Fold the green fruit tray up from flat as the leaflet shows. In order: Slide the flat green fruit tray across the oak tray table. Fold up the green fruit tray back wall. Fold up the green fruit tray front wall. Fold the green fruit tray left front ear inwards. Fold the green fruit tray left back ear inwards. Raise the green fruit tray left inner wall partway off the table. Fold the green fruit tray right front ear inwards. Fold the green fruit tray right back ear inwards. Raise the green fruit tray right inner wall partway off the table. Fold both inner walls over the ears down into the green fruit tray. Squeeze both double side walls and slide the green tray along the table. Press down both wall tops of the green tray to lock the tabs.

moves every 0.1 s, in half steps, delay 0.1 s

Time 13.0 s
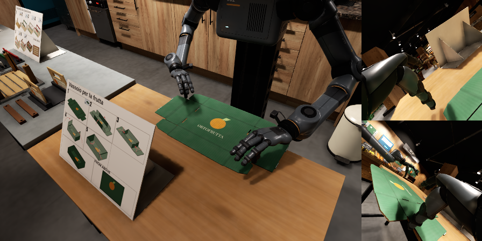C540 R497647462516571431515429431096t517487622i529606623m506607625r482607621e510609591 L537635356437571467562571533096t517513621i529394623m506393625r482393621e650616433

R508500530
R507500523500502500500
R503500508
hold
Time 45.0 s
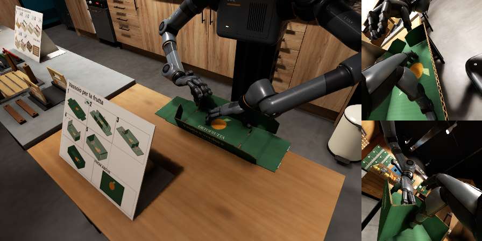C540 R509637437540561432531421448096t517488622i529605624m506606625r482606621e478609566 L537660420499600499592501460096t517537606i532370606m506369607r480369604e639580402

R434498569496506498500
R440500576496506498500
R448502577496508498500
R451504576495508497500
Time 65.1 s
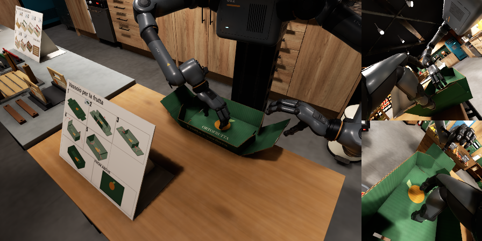C540 R523648421500600500576500435067t517506624i527587625m506592625r483593621e458565501 L570624382436561547549579464088t517515621i528410625m506409624r483409621e657589415

R447418541490502489500t500504500i500495500m500488500r501489500 L558532432491502487500i499507500m500508500r501506500
R434438555489502486500t500502500i500495500m500495500r501490500 L547550447488500483500t500490504m500501500
R424456563487502485500t500497500i500499500r500495500 L533566463485500480500t500500501i500502500m500501500r500502500
R418470570487502485500t501513498i499491499m500497499r500497500 L511580485482500476500t500496502i500504500m500504500r500504500
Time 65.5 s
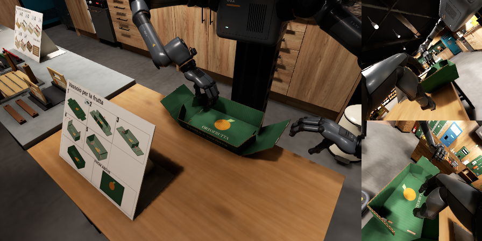C540 R513630430508599493574490434046t517515624i526578625m506578625r485579621e452560521 L583632367443570543556571458077t517514621i527420625m506420624r484420621e650590410

R418480572486502482500t500501500i500499500m500497500 L494582504482500476500t500493501
R415490573486502482500t500506499i500496499m500497499 L495554506489500486500t500489502
R415496573484502482500t499496500i500503500m500499500
R416500571484502483500t500498500 Lt500490500
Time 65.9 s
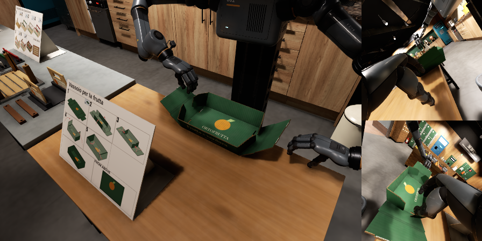C540 R496625444519597482571474434038t517520623i526574625m506576624r485577621e453561549 L584647366454582535565558451065t517505624i526424625m506424624r485423621e646592409

R411508571484502483500 Lt500489500
R415518568483504481500 Lt500490500
R419532564483504481500 Lt500489500
R440556547485502484500 Li500501500
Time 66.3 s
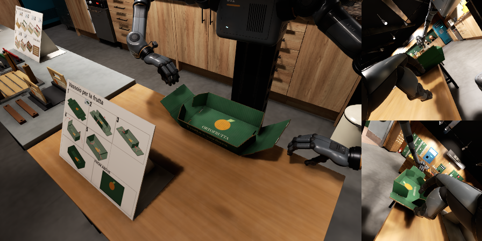C540 R478626459531590470565457438041t517518623i526575624m506576624r485576621e459558564 L584648366454582534566558451053t517493624i526424625m506424624r485424621e647592409

R465578528488502488500 Lt500484498i499509498m500505499
R489592508491502491500 Lt500499500i500499500m500500501
R507588494494500495500 Lt500497500i500499500m500500501
R510558494 Lt500502500i500495501m500497500
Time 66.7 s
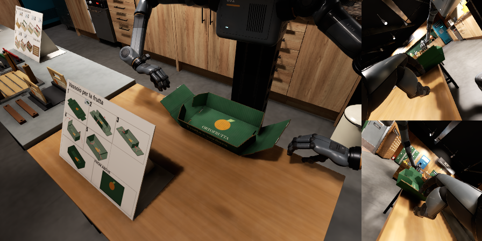C540 R470640465540583461559444442041t517518623i526575624m506576624r485576621e459568564 L584648366454582534566557451036t517481623i526429624m506426624r485424621e647592409

hold
R501500503500502500500 L499500502
hold
R500500500
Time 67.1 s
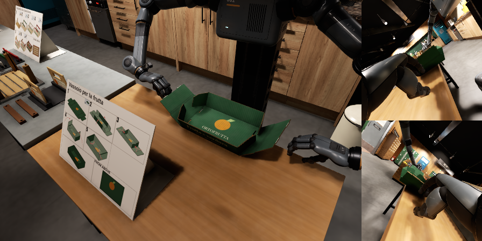C540 R471647464541582460558443442041t517518623i526575624m506576624r485576621e459574563 L584648366454582534566557451042t517482623i526424625m506424624r485424621e647592409

hold
hold
R500498500 L502500501
L503498504
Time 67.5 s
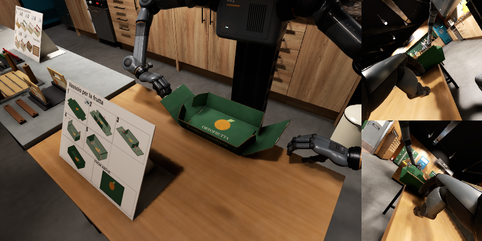C540 R471648464541582459558443442041t517518623i526575624m506576624r485576621e459574563 L584648366454582534566557451042t517483623i526424625m506424624r485424621e647592409

R502498501
L502500501
R500500500
hold
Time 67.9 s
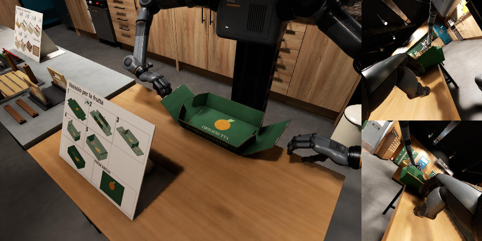C540 R471647464541582459558443442041t517518623i526575624m506576624r485576621e459573563 L585647366454582534566558451042t517483623i526424625m506424624r485424621e647592410

R511494490498498499500 L489492508502500501500
R536480471497496496500 L468476529505502504500
R554464457494496493500e495500487 L455460543506504510500
R554452457490498489500m500501500 L451450543507502512500
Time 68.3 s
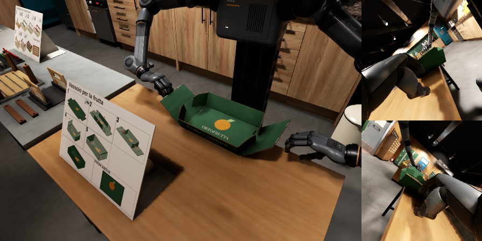C540 R475645461542581459558441444041t517518623i526575624m506576624r485576621e458574562 L581645369453581536565559452042t517483623i526424625m506424624r485424621e649591410

R551450458488500488500 L449452542509500513500
R555454453489500490500 L446456548510500511500
R560462449492500494500 L440464551m500500501
R561472447 L438476552
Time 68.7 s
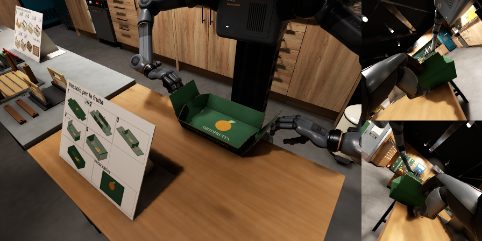C540 R487635451549574454554433449041t517518623i526575624m506576624r485576621e458576559 L570635379447574541559567455042t517483623i526424625m506424624r485424621e653589413

R563482446505500504500 L438484552495500496500
R560492449516500514500m500501501 L441492550487500485500
R553498454520500523500 L449500542481500475500
R541504464523500526500 L460506534478500472500
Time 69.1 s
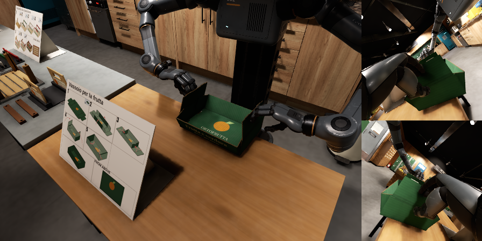C540 R500631440546578457556437447041t517518623i526575624m506576624r485576621e456578552 L557631390450578538562563453041t517482623i526425625m506424625r485424621e655587413

R532508475525500527500 L470508526478500472500
R522510482526500525500i500503500 L480510519478500472500
R518510484526500525500i500504501m500501500 L484512515478500472500i500496500
R514512489525500527500 L486514511478500472500
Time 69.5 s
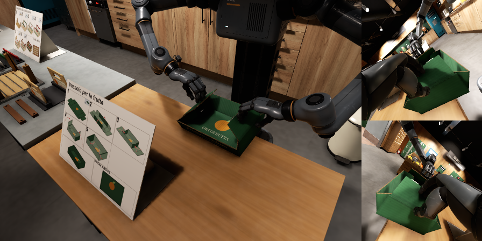C540 R507633434530591472566460437040t517518623i526574624m506576625r485576621e452568539 L550633396469592524573540444041t517482623i526426624m506424625r485424621e654580410

R508510493520500523500 L490512506482500478500
R502506496512500512500 L497506501492500489500i500498501
L500504500
Ri500501500
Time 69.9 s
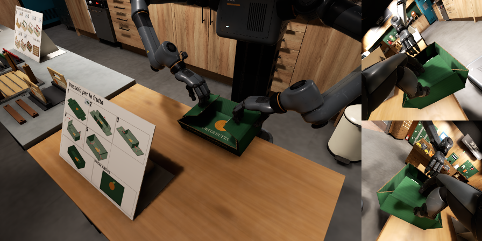C540 R508635433515598485571479433042t517518623i526577625m506577625r485576621e451556527 L549635397483598513577521440042t517482623i526423624m506424625r485424621e651576407

hold
R496492503505500504500 L506492496494500493500
R492466512515500516500 L521466488486500482500i500499500
R496462509519500520500i500499500 L522462491483500479500
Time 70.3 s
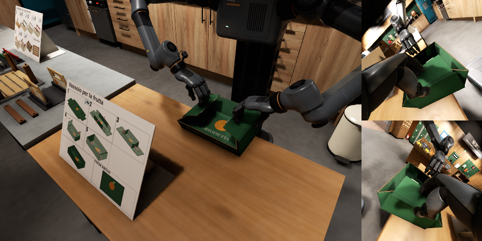C540 R508634433514598487571481433042t517518623i526578625m506577625r485576621e451554526 L549634397485598511578519440043t517482623i526423625m506424625r485424621e651575406

R511490496515500516500 L505492504488498483500
R520518485509500509500 L487518514494500490500i500501500
R516524485506500505500 L483524512496500494500
R510522487506500505500 L485522508494500493500
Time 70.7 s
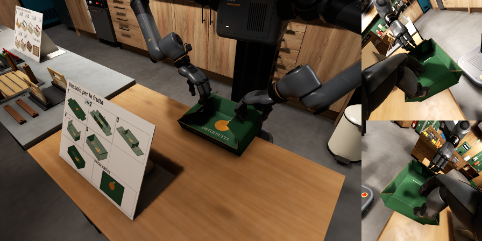C540 R509631434503600497572496431041t517518623i526575625m506576625r485576621e454543518 L551631397497600502580504439042t517483623i526424625m506424625r485424621e650569405

R509522491507500508500 L489522508493500492500
R505520494506500507500 L491520505494500493500i500498500
R502516496505500504500i500503501 L496516500i500497500
R491498505499500497500 L508500493502500501500i500496501m500499500
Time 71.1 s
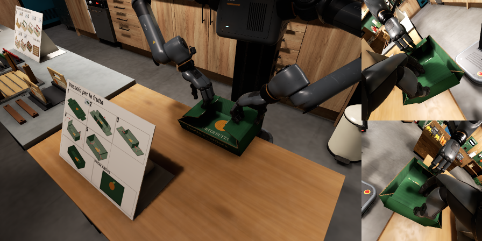C540 R511634432498600501573502431040t517518623i526574624m506576625r485576621e456540510 L549634399502600498580498440040t517483623i526427624m506425625r485424621e647570403

R473470520490500489500i500504501m500501500 L527468475508500511500i500495501
R472462522488500488500i500503501 L526462477511500514500i500496501
R496490505495500497500i500502500 L503492499502500505500
R515520487503500504500 L485520513497500496500
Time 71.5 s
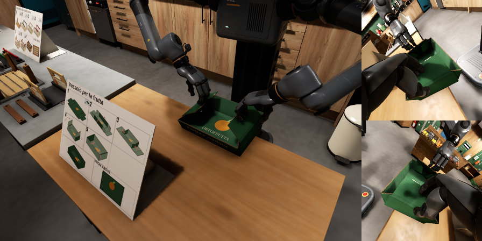C540 R507630435504600497572495431042t517518623i526576625m506576625r485576621e454543521 L552630396496600503580505440042t517483623i526423625m506424625r485424621e651568405

R518530480506500505500 L481528511496500494500i500498500
R514528484506500505500 L488528507496500494500
R509524491507500508500 L492526507493500492500i500499500
R504522495506500507500i501506501 L494524504493500492500
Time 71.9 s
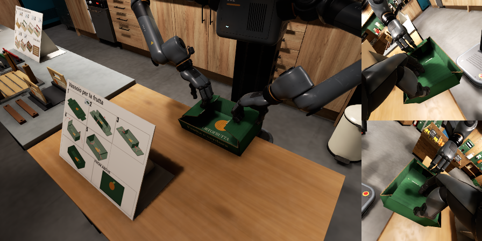C540 R511634432501600500573499431040t517518623i526573624m506576624r485576621e455542513 L550634398499600501580501439042t517483623i526424625m506424625r485424621e648570404

R502518496 L497520501
R493498506499500497500i501507501 L509500491504500502500
R475464521492500489500i501508501 L529466476510500511500i500495501
R475454521489500490500 L529456476509500513500
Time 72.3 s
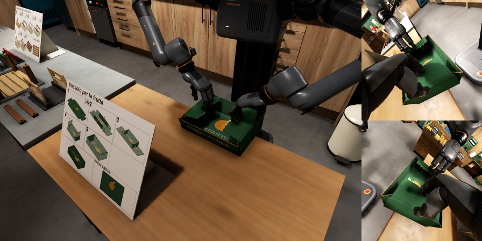C540 R511635432499600501573502431041t517518623i526575625m506576624r485576621e456542511 L549635398501600499580499439042t517483623i526424625m506424625r485424621e647571403

R497488505496500498500 L504488500499500502500i500499500
R518524486506500507500 L482524516493500492500
R519536478509500509500 L479536512494500490500i500499500
R512534484511500510500i500501500 L485534508493500488500
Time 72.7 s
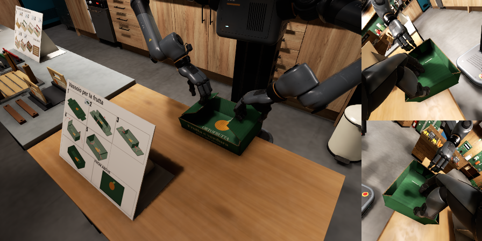C540 R509632433501600498573498431043t517518623i526578625m506576624r485576621e455542516 L551632398499600501580501440042t517483623i526424625m506424625r485424621e649570404

R508530493512500512500 L493530506489500486500
R497524501508500511500 L499526497492500489500i500498500
R479518512500500500500 L514520480500500500500
R473514516492500489500 L522516473508500511500
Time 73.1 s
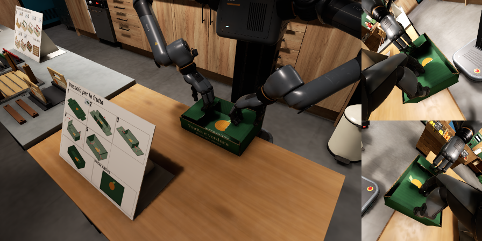C540 R511637432494600505573508432042t517518623i526576624m506576624r485576621e458539506 L549637399506600495579492440041t517483623i526425624m506424624r485424621e645571402

R476516513485500484500m500499500 L518518480514500518500
R488518507483500481500i500498500 L510520489515500520500
R496520500482502478500i500497500 L503526493517498521500i500501500
R496520498484502483500 L503524493514498518500
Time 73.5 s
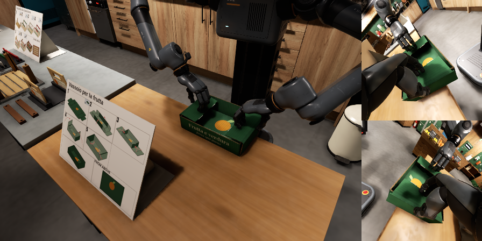C540 R508640434505600496573494432044t517517623i526579625m506577624r485576621e453550518 L551639396494600504579507439043t517483623i526423625m506423624r485424621e650574405

R496512498491502491500m500498501 L503518493m500502500
Rt500500501m500497501 Li500501500m500503500
R496502498500500500500
Lm500504500
